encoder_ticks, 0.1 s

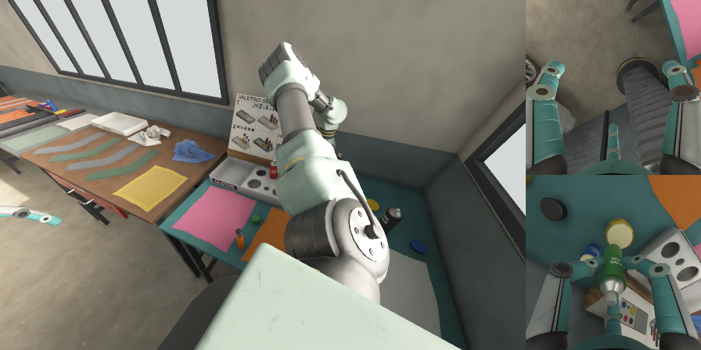R joints 122 44 106 90 44 63 23, 156 -710 181, -1 0 -100, 95 32 -1, 28, tips 0 -23 146, 18 10 146, -19 11 145. L joints 106 14 -92 75 -115 118 -68, 550 46 347, 0 0 -100, 0 -100 0, 142, tips 0 82 147, 71 -41 147, -71 -41 147. Torso joints 442. Base. Head -60 42. Camera 68 -76 664, 37 -64 -67, -87 -50 0
3439,2549,3250,3066,2553,2768,2313,28,0,-23,146,18,10,146,-19,11,145,3258,2209,1004,2900,736,3395,1269,142,0,82,147,71,-41,147,-71,-41,147,442,0,0,2048,1365,2525

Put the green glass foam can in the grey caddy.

3383,2493,3299,3028,2548,2800,2393,14,0,-1,134,-8,-7,128,7,-4,129,3258,2209,1004,2901,736,3395,1269,142,0,82,147,71,-41,147,-71,-41,147,442,0,0,2048,1366,2525
